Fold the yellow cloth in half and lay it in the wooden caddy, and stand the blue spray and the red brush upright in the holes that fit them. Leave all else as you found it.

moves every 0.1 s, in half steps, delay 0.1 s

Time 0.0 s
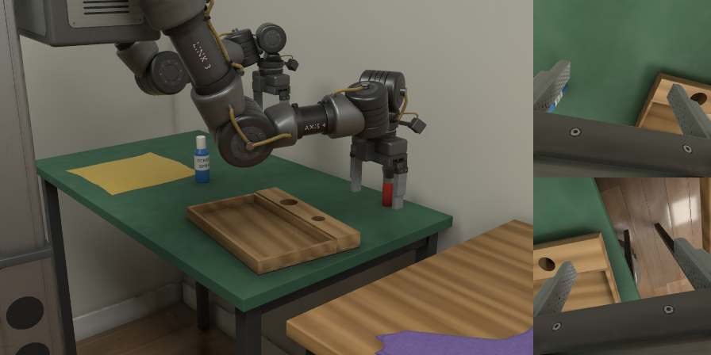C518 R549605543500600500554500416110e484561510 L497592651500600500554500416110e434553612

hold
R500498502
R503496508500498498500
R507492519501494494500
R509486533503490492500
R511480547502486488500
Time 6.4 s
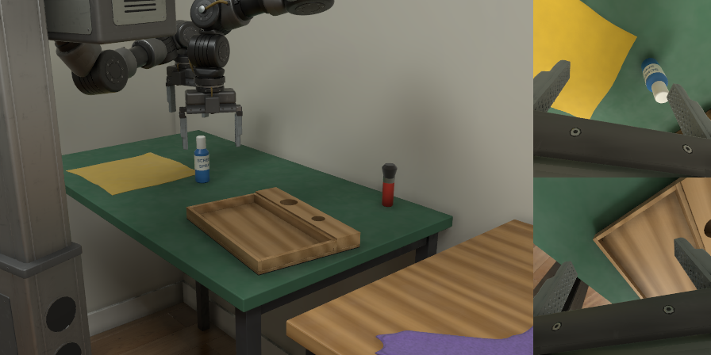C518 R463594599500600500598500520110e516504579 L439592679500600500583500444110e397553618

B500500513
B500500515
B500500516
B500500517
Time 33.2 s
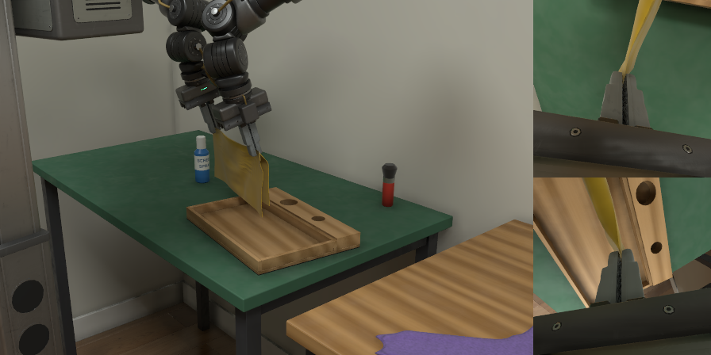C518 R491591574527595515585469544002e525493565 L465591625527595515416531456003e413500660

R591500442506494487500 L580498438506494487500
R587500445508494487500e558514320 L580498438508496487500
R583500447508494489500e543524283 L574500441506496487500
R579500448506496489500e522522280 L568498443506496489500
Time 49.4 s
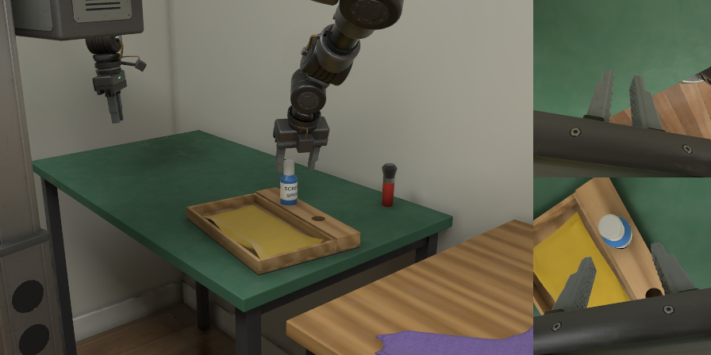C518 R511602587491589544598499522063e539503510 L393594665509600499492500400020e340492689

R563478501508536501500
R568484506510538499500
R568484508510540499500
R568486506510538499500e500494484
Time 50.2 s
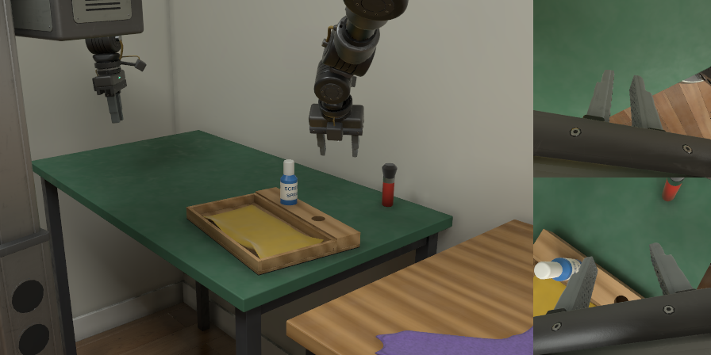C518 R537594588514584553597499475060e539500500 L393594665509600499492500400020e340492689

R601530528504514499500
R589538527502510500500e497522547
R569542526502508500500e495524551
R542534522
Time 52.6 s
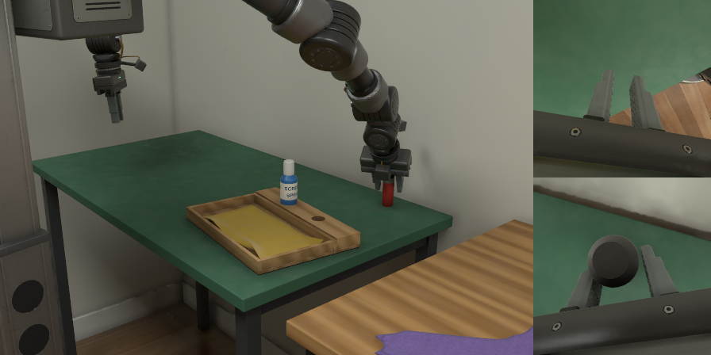C518 R570624614521582553593500463042e524525541 L393594665509600499492500400020e340492689

R500500500
R500500500500500500479
hold
hold
hold
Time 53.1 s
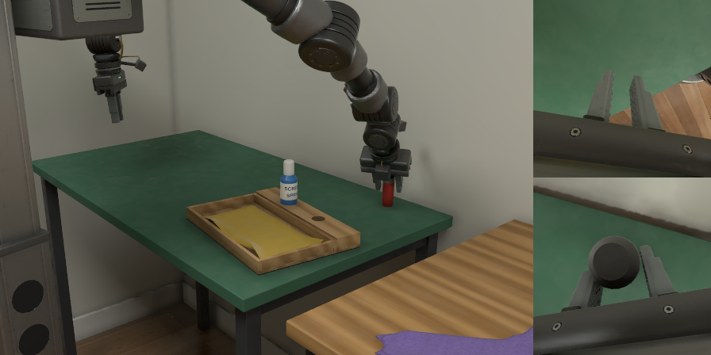C518 R570625614521582553593500463028e524526541 L393594665509600499492500400020e340492689

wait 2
R500498500500502500493
R500498500500502500504
R500500500500500500500
hold
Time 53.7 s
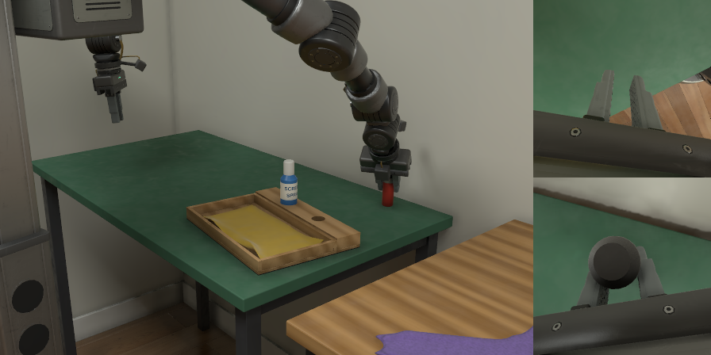C518 R570624614522582553593500462027e524525541 L393594665509600499492500400020e340492689

hold
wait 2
R500488500
R498478498
R493462493
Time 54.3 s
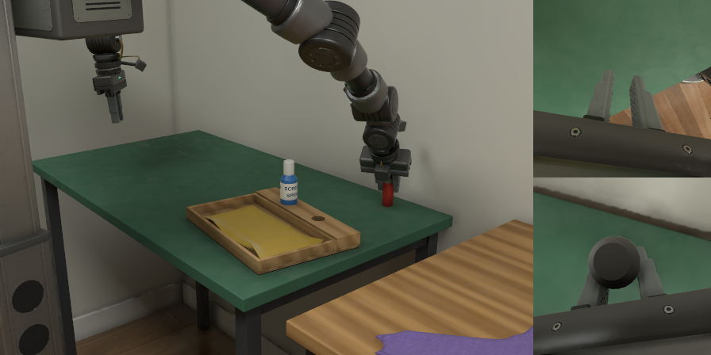C518 R570624614522582553593500463027e524525541 L393594665509600499492500400020e340492689

R481454481500498500500e541452451
R460454463500494500500
R439466444500490502500
R423478431500488502500
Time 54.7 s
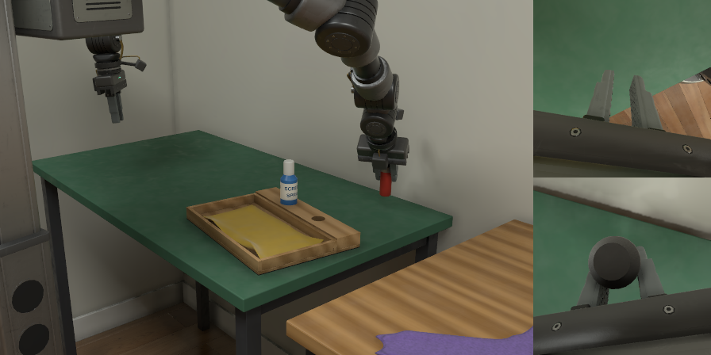C518 R566616611521582553593499464027e531517531 L393594665509600499492500400020e340492689

R418482425500488502500
R414484424500488502500e513476413
R414486424500488502500e508476420
R414484424500488500500e505478422
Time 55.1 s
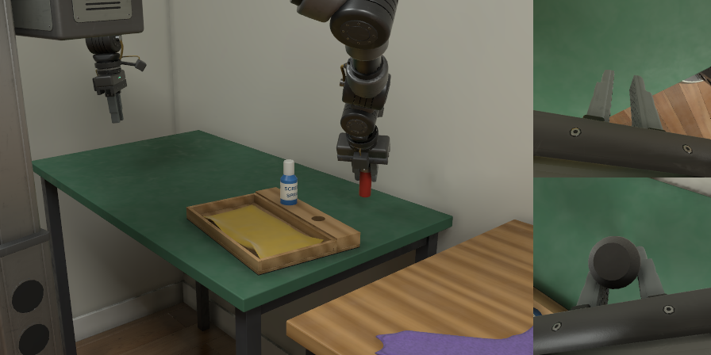C518 R551612597517582555596500471027e536511513 L393594665509600499492500400020e340492689

R412486422500488500500e499484423
R416488425502488502500e496488430
R421492429502490502500
R437504441500492500500
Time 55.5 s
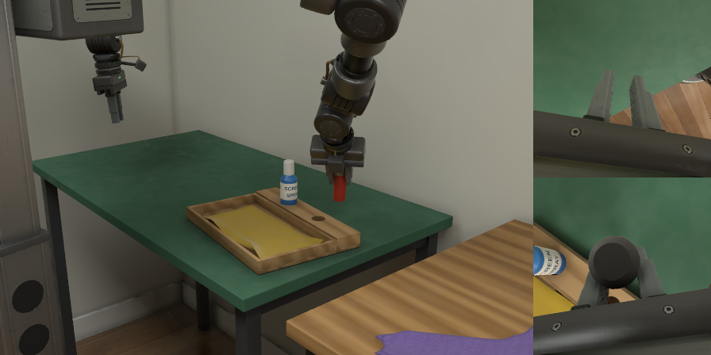C518 R534609582512582556598500479027e536508498 L393594665509600499492500400020e340492689

R453514456500494500500
R472522476
R486520490
R496512499
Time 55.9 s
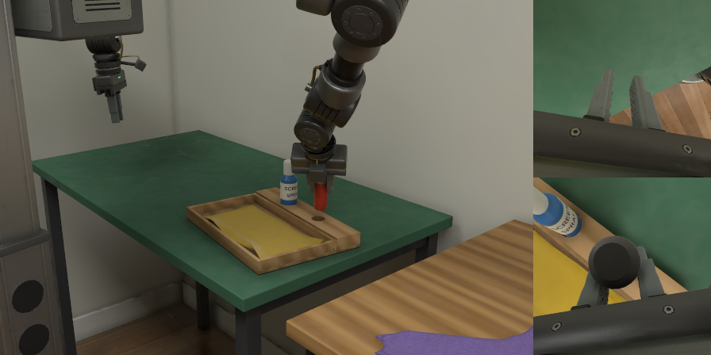C518 R524611572510582557599500483027e534509491 L393594665509600499492500400020e340492689

hold
hold
hold
R500502500
R500506500
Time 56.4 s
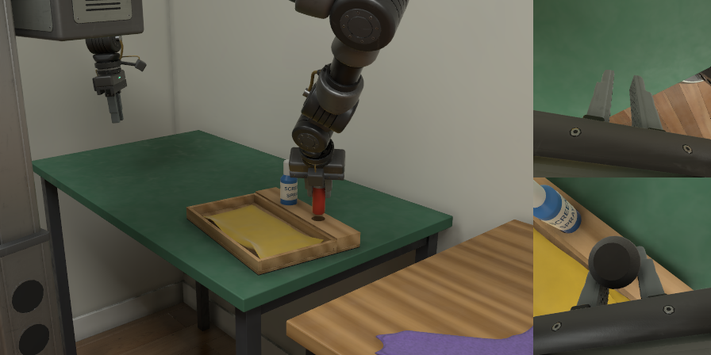C518 R523613572510582557599500483027e534510491 L393594665509600499492500400020e340492689

R500514500
R500518500
R500522500
R498524500
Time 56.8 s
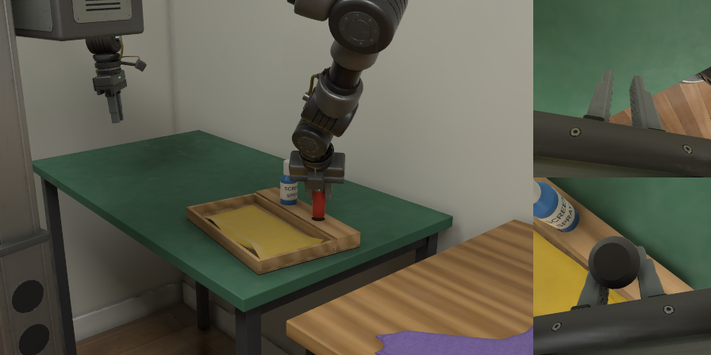C518 R524615572510582557599500483027e533511492 L393594665509600499492500400020e340492689

R498528500
R500528500
R500522498
R500516498
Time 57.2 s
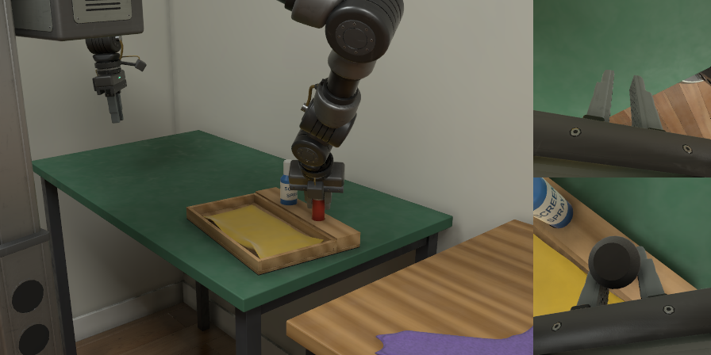C518 R523620572510582557599500483027e532515494 L393594665509600499492500400020e340492689

hold
hold
R500500500
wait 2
R500500500500500500524
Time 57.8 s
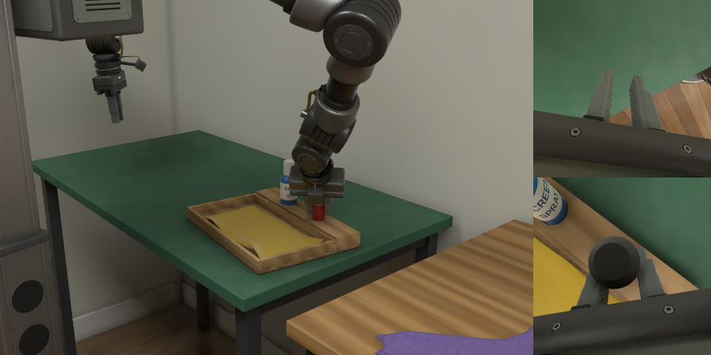C518 R523623572510582557599500483027e532517495 L393594665509600499492500400020e340492689

hold
hold
hold
hold
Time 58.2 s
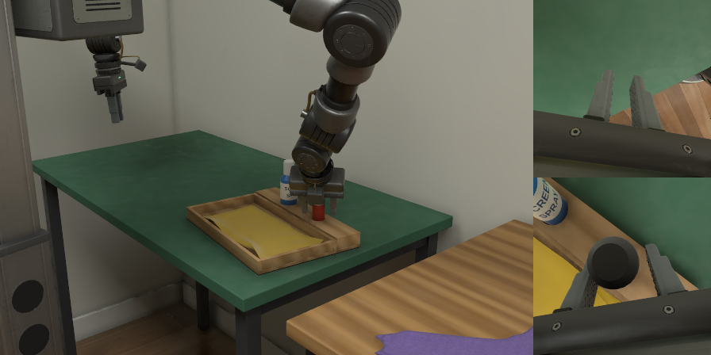C518 R524623572510582557599500483051e532517495 L393594665509600499492500400020e340492689

hold
R497496496
R497490490e503488495
R497478478
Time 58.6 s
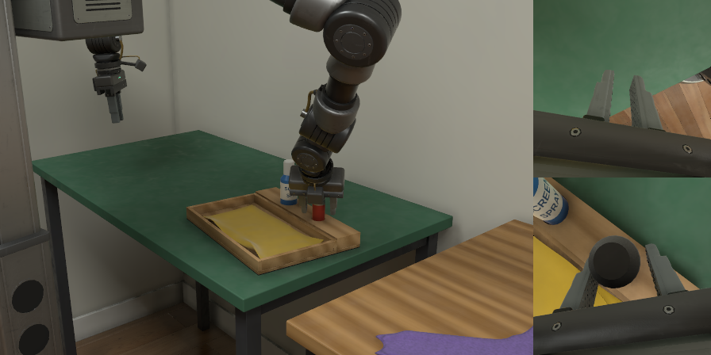C518 R523622572510582557599500483051e532516495 L393594665509600499492500400020e340492689

R495464464
R491452451
R489440437
R487432427
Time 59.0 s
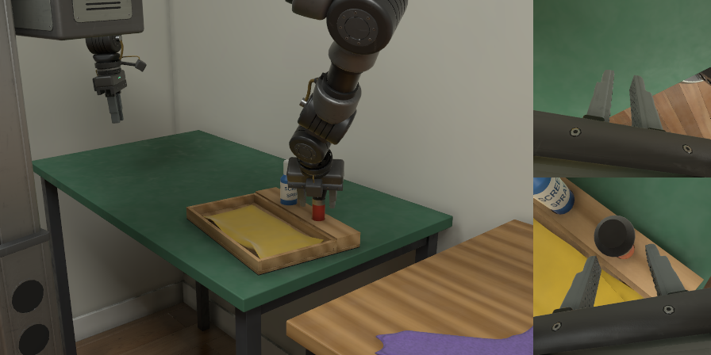C518 R522613563510582557599500483051e532508484 L393594665509600499492500400020e340492689

R487430423
R486430421
R487434423
R488444435
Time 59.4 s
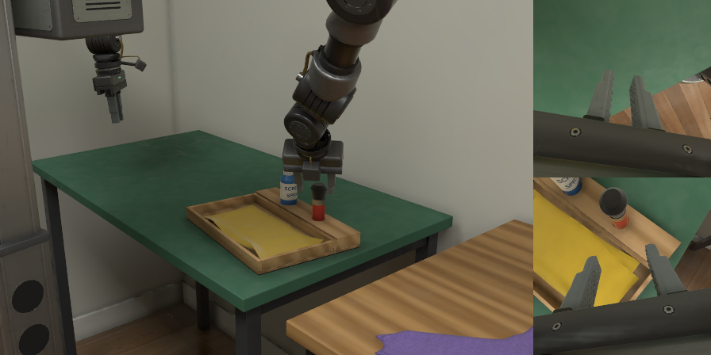C518 R520601549510582557599500483051e530499472 L393594665509600499492500400020e340492689

R491460451
R494476473
R498490488
hold
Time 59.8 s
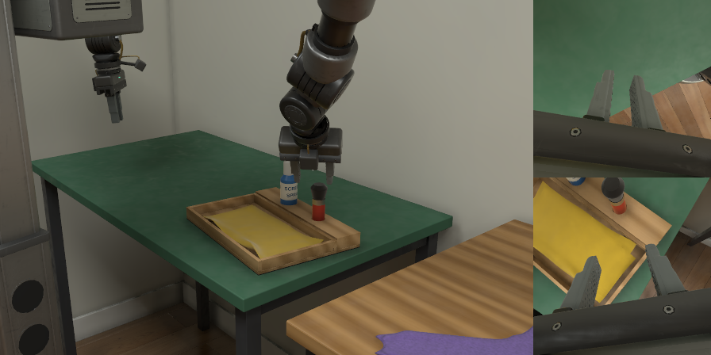C518 R518594540510582557599500483051e526490460 L393594665509600499492500400020e340492689

hold
hold
hold
hold
hold
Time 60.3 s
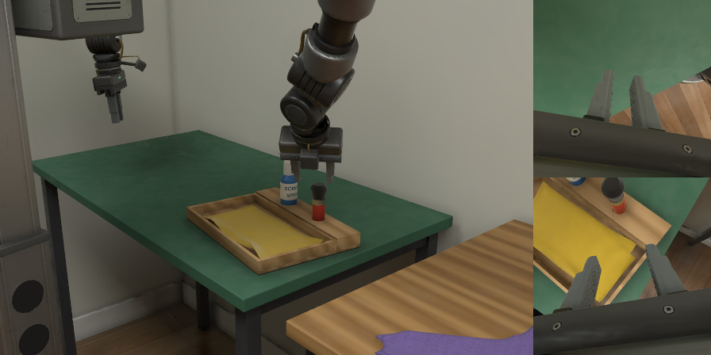C518 R518594541510582557599500483051e526490460 L393594665509600499492500400020e340492689

hold
hold
hold
hold
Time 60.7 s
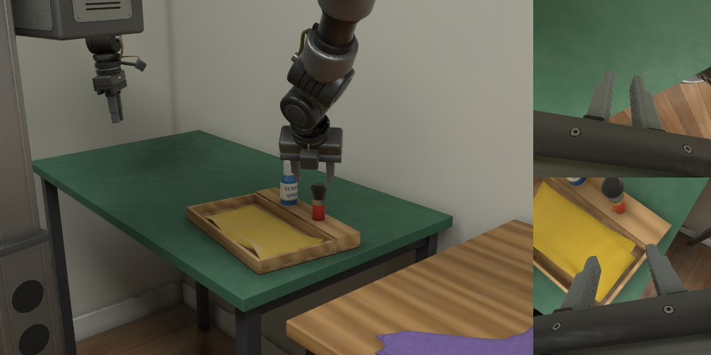C518 R518594541510582557599500483051e526490460 L393594665509600499492500400020e340492689

hold
hold
hold
hold
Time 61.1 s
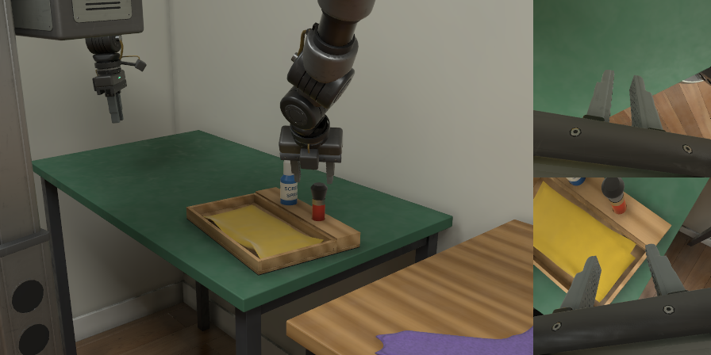C518 R518594541510582557599500483051e526490460 L393594665509600499492500400020e340492689

done
